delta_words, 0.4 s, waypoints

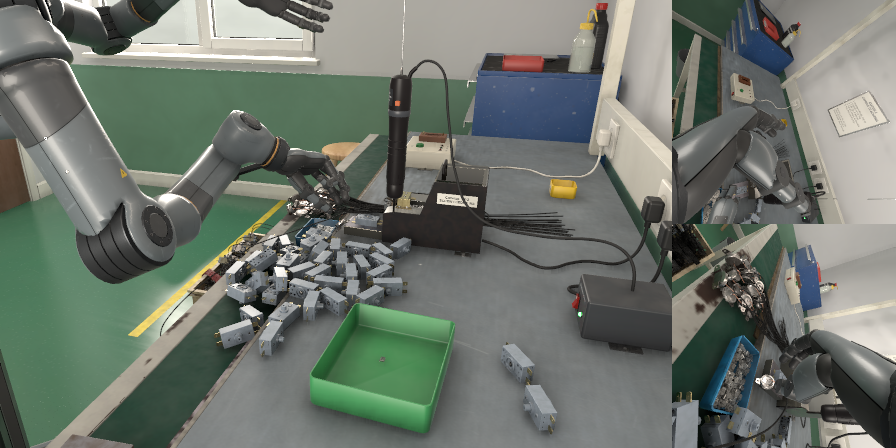R -14 371 969, 56 80 -22, 54 -14 83, 30, tips 17 41 123, 27 86 125, 6 88 125, -13 40 67. L -53 0 1088, 77 18 -62, -52 -39 -76, 96, tips 17 13 122, 29 -106 123, 6 -107 125, -18 -107 121. Camera 431, 0 39 92, 100 0 0

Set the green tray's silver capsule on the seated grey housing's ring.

R left 9 down 16 away 4 tipnear 5 cw 1 tipright 8 open 1t500500501i500500500m500500500r500500500 L right 0
